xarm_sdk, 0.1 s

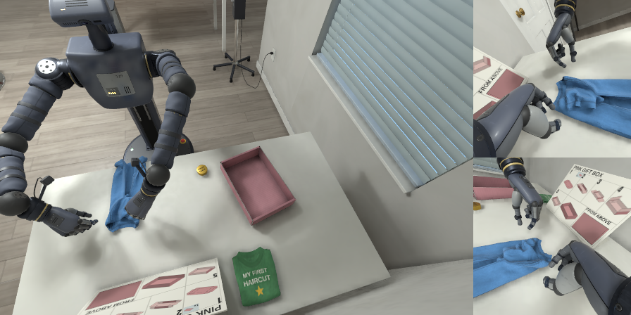R 655 -137 847, -22 31 -93, 76 65 3, 11, tips 15 28 124, 15 65 125, 6 43 75, -10 40 66, -22 39 60. L 657 40 849, -13 -12 -98, -59 81 -2, 12, tips 15 -28 124, 15 -65 125, 7 -43 74, -10 -40 66, -21 -39 60. Base. Camera 1004 294 1677, -50 17 -85, 24 97 5
right.set_servo_cartesian([654.8, -136.6, 846.9, 177.9, -21.9, 131.0])
right.set_gripper_position(94)
right.move_thumb(14.7, 28.4, 124.5)
right.move_index(15.4, 64.8, 125.5)
right.move_middle(6.4, 43.3, 74.5)
right.move_ring(-10.2, 40.1, 65.7)
right.move_little(-21.6, 39.2, 59.7)
left.set_servo_cartesian([657.3, 39.5, 849.3, -178.9, -10.0, -143.8])
left.set_gripper_position(102)
left.move_thumb(15.2, -27.8, 124.2)
left.move_index(15.3, -65.4, 125.2)
left.move_middle(6.6, -43.4, 74.3)
left.move_ring(-9.8, -39.9, 65.7)
left.move_little(-21.4, -39.0, 59.8)
base.move(0.0, 0.0, 0.0)

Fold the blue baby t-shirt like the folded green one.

right.set_servo_cartesian([656.1, -133.3, 845.1, 177.8, -21.2, 132.3])
right.set_gripper_position(130)
right.move_thumb(14.7, 25.4, 124.5)
right.move_index(14.4, 67.8, 125.5)
right.move_ring(-10.3, 40.0, 65.7)
right.move_little(-21.4, 39.2, 59.9)
left.set_servo_cartesian([657.5, 37.3, 847.8, -177.9, -11.9, -139.5])
left.set_gripper_position(82)
left.move_thumb(15.2, -31.4, 123.7)
left.move_index(15.2, -62.7, 124.7)
left.move_middle(6.6, -43.4, 74.5)
left.move_ring(-9.9, -39.8, 65.7)
left.move_little(-20.9, -39.2, 59.0)
base.move(-0.1, 0.0, 0.0)
